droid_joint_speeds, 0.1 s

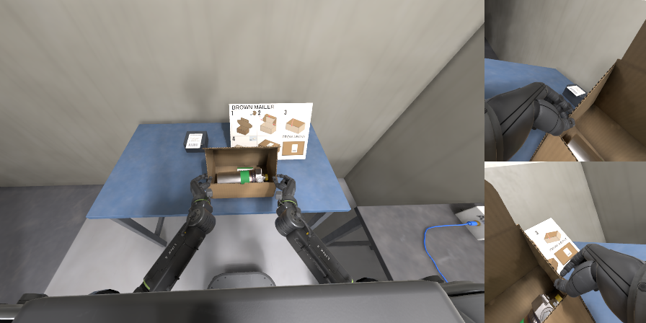R joints -12 20 -27 115 -51 -46 141, 481 -155 163, 81 45 -38, 50 -87 5, 2, tips 15 29 104, 13 50 105, 5 38 53, -9 36 47, -18 35 43. L joints -8 14 -30 110 -53 -49 143, 496 127 156, 82 -43 -37, -46 -89 0, 2, tips 13 -29 104, 21 -44 106, 6 -43 105, -9 -36 47, -18 -35 43. Torso joints 850. Base. Head -2 51. Camera 128 -2 714, 62 -2 -78, -4 -100 0

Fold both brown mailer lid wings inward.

[-0.21, 0.55, 0.14, 0.41, 0.19, 0.18, -0.20, 0.71, -0.010, -0.061, -0.009, 0.000, 0.064, -0.003, 0.000, -0.010, 0.011, 0.000, 0.000, 0.000, -0.011, 0.010, 0.021, 0.00, 0.00, 0.00, 0.00, 0.00, 0.00, 0.00, 1.00, 0.000, 0.000, 0.000, 0.000, 0.000, 0.000, 0.000, 0.000, 0.000, 0.000, 0.000, 0.000, 0.000, 0.000, 0.000, 0.000, 0.000, 0.000, 0.00, 0.00, 0.00]
